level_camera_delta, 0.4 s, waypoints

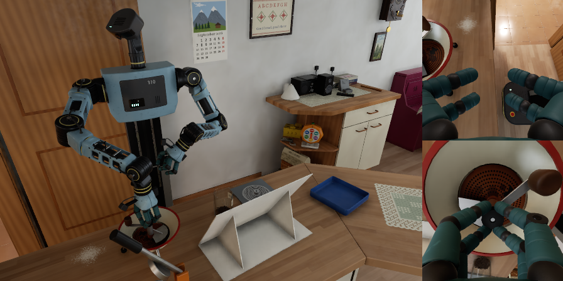R -252 709 776, 0 100 0, -70 0 72, 3, tips 20 -9 130, 19 10 131, -19 7 130, -19 -9 130. L -243 653 1017, -69 67 -29, -39 1 92, 32, tips 19 24 109, 19 -24 109, -19 -24 109, -19 24 109. Base. Camera 1765, -2 45 89, 100 4 0

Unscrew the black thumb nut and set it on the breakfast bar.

R500500499500506500515t499491501i500509501m500513502r500492501 L500500499500500501501t500500500i500500500m500500500r500500500 B500500500
